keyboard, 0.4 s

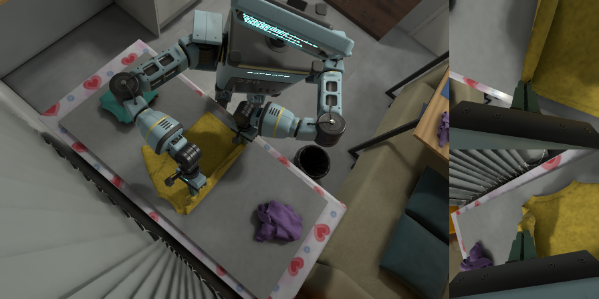R 26 968 114, 12 88 -47, -72 40 57, 3. L 251 1025 352, 21 94 -25, -73 32 60, 4. Base. Camera 1086, 15 95 29, 99 -16 0

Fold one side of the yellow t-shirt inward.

R> a13 f6 w9 k2 q1 l2 x1 L> a4 f1 w3 k1 l1 x4
